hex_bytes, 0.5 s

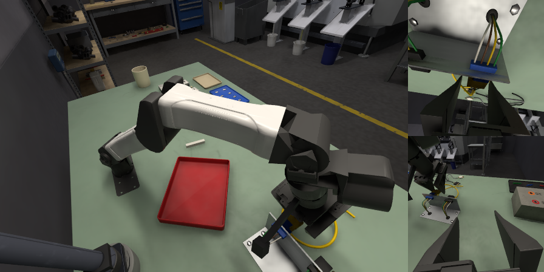R 148 364 -76, 66 37 66, 74 -15 -65, 75. L 164 435 194, 37 91 20, -49 1 87, 56. Camera 491, -6 67 74, 100 9 0

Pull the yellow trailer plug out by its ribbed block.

8008008008008008000008168028318057FB804B58
